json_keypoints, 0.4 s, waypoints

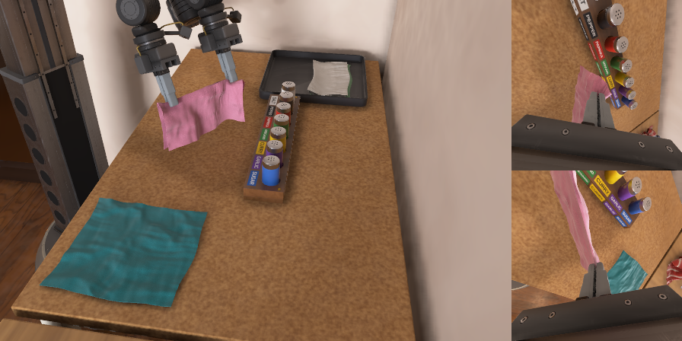R 469 -39 177, 40 -8 -91, 89 -17 41, 2. L 503 138 177, 40 -7 -91, 90 -17 41, 2. Base. Camera 1158 -674 677, -46 65 -61, 81 58 0
{"right": {"points": [420.7, -29.4, 286.3, 459.2, -37.3, 172.4, 478.8, -41.1, 181.4]}, "left": {"points": [454.8, 146.7, 286.1, 512.8, 136.3, 181.0, 493.1, 140.1, 172.0]}, "base": [0.0, 0.0, 0.000]}

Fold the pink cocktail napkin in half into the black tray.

{"right": {"points": [419.5, -29.5, 286.5, 458.8, -37.7, 173.0, 476.7, -41.2, 181.2]}, "left": {"points": [454.9, 147.1, 287.0, 514.8, 136.4, 182.8, 491.7, 140.9, 172.3]}, "base": [0.0, 0.0, -0.001]}
